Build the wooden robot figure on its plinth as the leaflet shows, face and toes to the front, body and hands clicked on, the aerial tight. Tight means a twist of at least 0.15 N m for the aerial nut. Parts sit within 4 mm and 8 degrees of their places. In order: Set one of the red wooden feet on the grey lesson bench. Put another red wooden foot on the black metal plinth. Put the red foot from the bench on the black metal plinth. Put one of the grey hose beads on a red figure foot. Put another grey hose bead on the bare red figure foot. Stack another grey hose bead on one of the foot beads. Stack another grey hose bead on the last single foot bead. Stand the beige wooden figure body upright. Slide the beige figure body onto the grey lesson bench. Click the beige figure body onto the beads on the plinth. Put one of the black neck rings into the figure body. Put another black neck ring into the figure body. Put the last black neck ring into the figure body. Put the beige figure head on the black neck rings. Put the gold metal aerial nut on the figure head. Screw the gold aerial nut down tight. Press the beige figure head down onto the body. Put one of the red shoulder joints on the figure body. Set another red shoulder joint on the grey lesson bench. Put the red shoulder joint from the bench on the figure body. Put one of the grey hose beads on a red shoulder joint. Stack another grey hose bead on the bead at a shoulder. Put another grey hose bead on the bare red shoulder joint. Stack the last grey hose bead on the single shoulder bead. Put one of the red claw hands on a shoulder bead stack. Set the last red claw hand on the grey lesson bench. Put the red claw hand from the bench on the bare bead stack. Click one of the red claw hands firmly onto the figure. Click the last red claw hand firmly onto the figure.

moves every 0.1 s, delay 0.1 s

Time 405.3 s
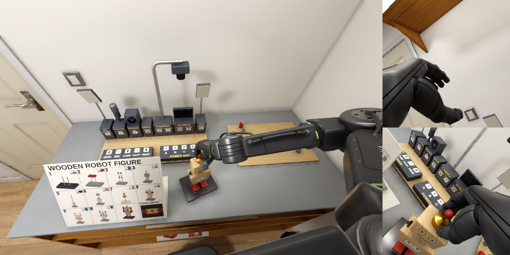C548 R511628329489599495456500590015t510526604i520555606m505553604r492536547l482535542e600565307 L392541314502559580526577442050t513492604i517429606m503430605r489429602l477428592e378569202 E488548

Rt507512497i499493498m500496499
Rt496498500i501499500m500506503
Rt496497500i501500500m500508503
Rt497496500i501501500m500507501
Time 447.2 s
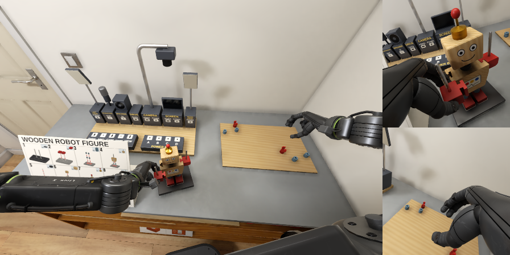C548 R591601341468593520511483598035t513515604i520563605m505563605r492534555l482533550e623523251 L470631314538592509524499403025t513479604i520442605m505442605r491465547l482465543e389567272 E488548

hold
hold
hold
hold
L499500507t503477492r500499500
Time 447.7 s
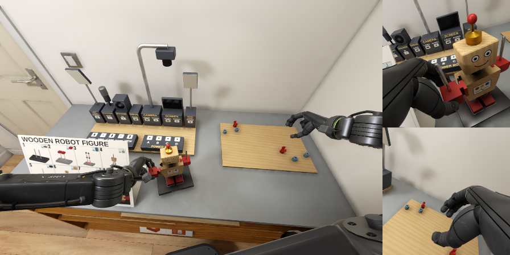C548 R590601341468593520511483598035t513515604i520563605m505563605r492534555l482533550e623523251 L466629316538592509525499403025t513479604i520442605m505442605r491465547l482465543e386564270 E488548

L499500515500499501500
L498500523
L498500524500498501500
L498502520
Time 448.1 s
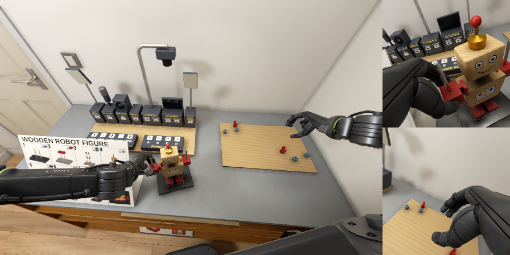C548 R590601341468593520511483598035t513515604i520563605m505563605r492534555l482533550e623523251 L466630321537592509525499403024t513479604i520442605m505442605r491464547l482465543e387564272 E488548

L499504513
R499499498 L499506506
L499506501
L499506499
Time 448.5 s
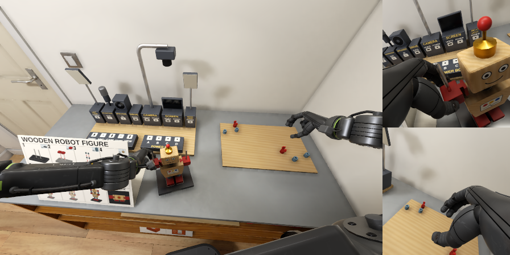C548 R590601341468593520511483598035t513515604i520563605m505563605r492534555l482533550e623523251 L466631326537592510527499404024t514479604i520442605m505442605r491464547l482465543e389564274 E488548

L499506499e502501502
L499507499
L499506499
hold
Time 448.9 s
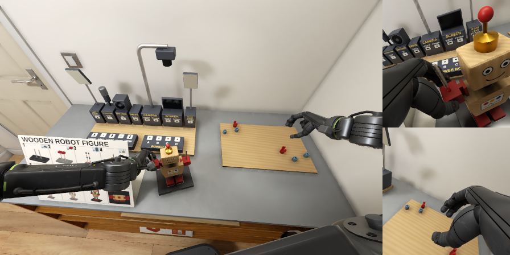C548 R590601341468593520511483598035t513515604i520563605m505563605r492534555l482533550e623523251 L466633326537592510527500404024t513479604i520442605m505442605r491464547l482465543e390565274 E488548

L500502499
hold
hold
hold
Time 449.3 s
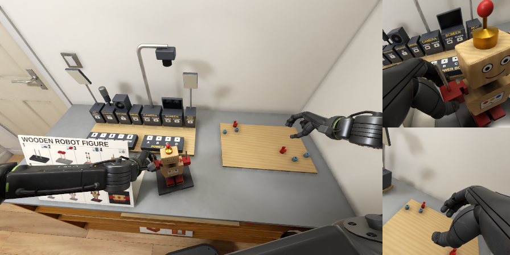C548 R590601341468593520511483598035t513515604i520563605m505563605r492534555l482533550e623523251 L466634326537592510527500404024t513479604i520442605m505442605r491464547l482465543e390566274 E488548

L499504499
L500509499
L500513499
L500514499
L500510498
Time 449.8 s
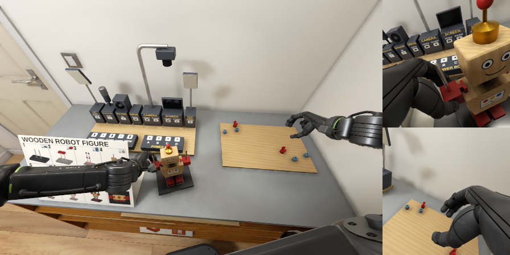C548 R590601341468593520511483598035t513515604i520563605m505563605r492534555l482533550e623523251 L466637326537592510527500404024t513479604i520442605m505442605r491464547l482465543e390567274 E488548

hold
hold
hold
Lt502483495i499508498m499509497
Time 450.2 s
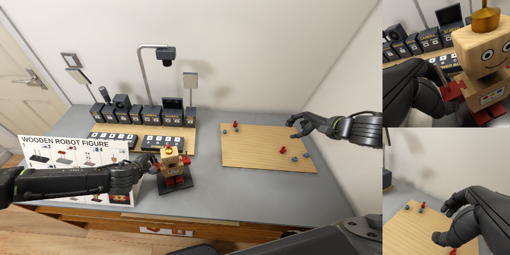C548 R590601341468593520511483598035t513515604i520563605m505563605r492534555l482533550e623523251 L466639326537592510527500404024t513479604i520442605m505442605r491464547l482465543e391569274 E488548

Lt501494499i500503499m500503499
Lt500501500i500499500m500499500
Lt500501500i500499500
Lt500502500i500498500m500498500
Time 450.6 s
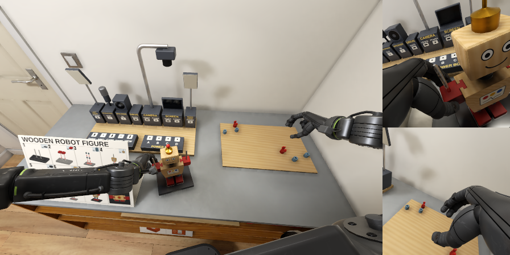C548 R590601341468593520511483598035t513515604i520563605m505563605r492534555l482533550e623523251 L466639326537592510527500404028t513481604i520441605m505441606r491464547l482465543e391569274 E488548

Lt500502500i500498500m500498500
L499500499t500504500i500496500m500496500
Li500498500m500497500r500500501l500500501
L499498499t500502500l500500502
L499491499r500502505l500501502
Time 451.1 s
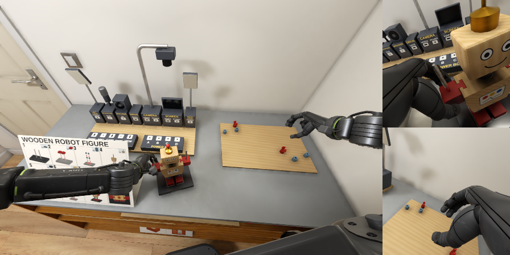C548 R590601341468593520511483598035t513515604i520563605m505563605r492534555l482533550e623523251 L466639326537592510527500404035t513485604i520437605m505436606r491464548l482465543e391569274 E488548

L499482499r500501503l501502505e497487501
L499468499m500501500e495480500
L499456499r500501503l500500503e492471499
L497444501501500500500l500500502e491467496
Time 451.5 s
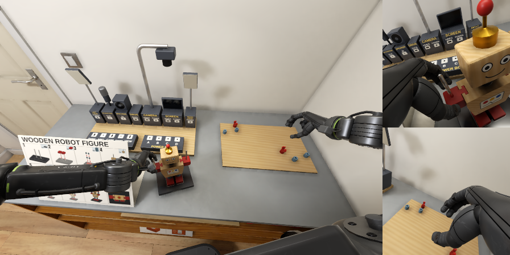C548 R590601341468593520511483598035t513515604i520563605m505563605r492534555l482533550e623523251 L466633326537592510527500404036t513485604i520437605m505437606r491465551l482467548e390566274 E488548

L494437502502500501500r500501503e490460494
L490433505505501502500e489461490
L485433507508502503500e487462483
L477437512511502504500e485467477
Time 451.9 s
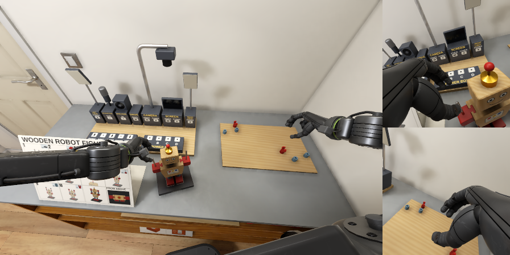C548 R590601341468593520511483598035t513515604i520563605m505563605r492534555l482533550e623523251 L464613327536592513527503404035t513485604i520437605m505437606r492467555l482467550e387554272 E488548

L469442516512502505500
L459452522512501505500
L451463527512501505500
L446470531512501504500
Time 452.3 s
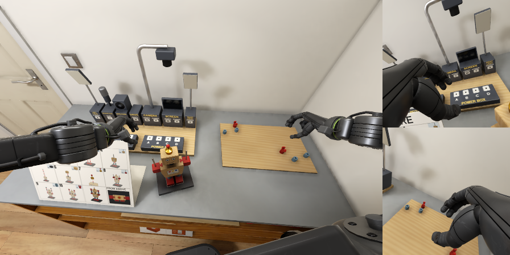C548 R590601341468593520511483598035t513515604i520563605m505563605r492534555l482533550e623523251 L453595334531592524524517404035t513485604i520437605m505437606r492467555l482467550e381545264 E488548

L444474532513502504500
L445475532513502504500
L447477530512501504500e493498480
L455481525510500504500e496497487
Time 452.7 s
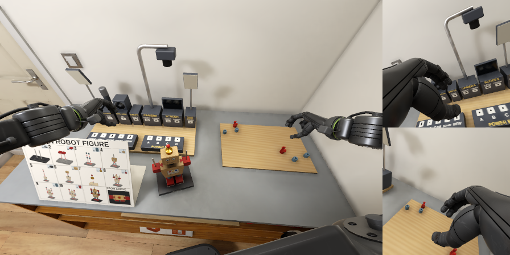C548 R590601341468593520511483598035t513515604i520563605m505563605r492534555l482533550e623523251 L436586345528589536520531407035t513485604i520437605m505437606r492467555l482467550e377544254 E488548

L466485518508500503500
L479491510
hold
hold
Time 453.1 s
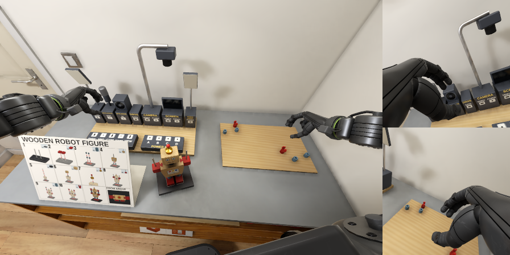C548 R590601341468593520511483598035t513515604i520563605m505563605r492534555l482533550e623523251 L425581352526587543519539410035t513485604i520437605m505437606r492467555l482467550e376543250 E488548

L500499499501500500500
hold
hold
hold
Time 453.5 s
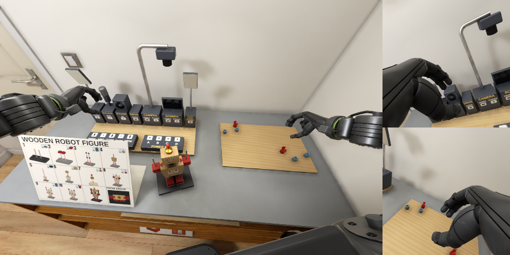C548 R590601341468593520511483598035t513515604i520563605m505563605r492534555l482533550e623523251 L424581352526586544519540410035t513485604i520437605m505437606r492467555l482467550e376543249 E488548

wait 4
R498500500
R493501503501499499500
R482503511501496498500
R467506519502493497500e505522526
R452510525502490496500e506535536
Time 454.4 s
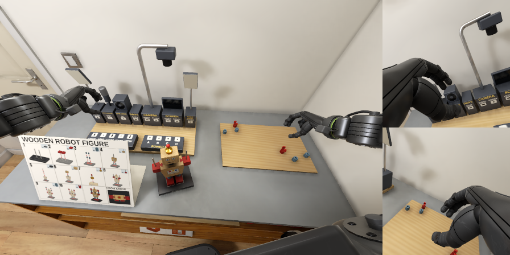C548 R589601343468593520510482598035t513515604i520563605m505563605r492534555l482533550e624524253 L424581352526586544519540410035t513485604i520437605m505437606r492467555l482467550e376543250 E488548

R441512526501489496500e506549540
R435512523500488497500
R434510516498489499500
R440509507495490501500e496580526
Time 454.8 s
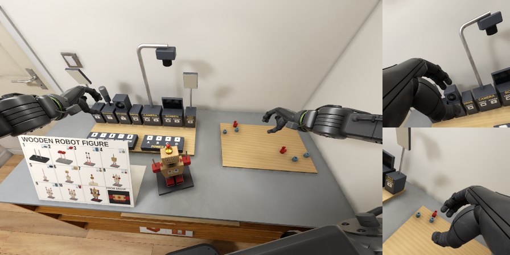C548 R571605351470594517497481598035t513515604i520563605m505563605r492534555l482533550e626538265 L425581352525586544519540410035t513485604i520437605m505437606r492467555l482467550e376543249 E488548

R452507498493491503500e492583515
R467507490491492505500e487584503
R483507484490493506500e486578490
R496508481490494507500e484570482
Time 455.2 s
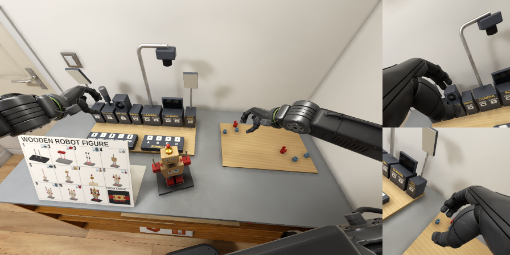C548 R554608352467594507487488598035t513515604i520563605m505563605r492534555l482533550e624564272 L425581352526586544519540410035t513485604i520437605m505437606r492467555l482467550e376543249 E488548

R504507480491494507500e484557479
R508506481492495506500e486544480
R508504485e490529485
Re494516492
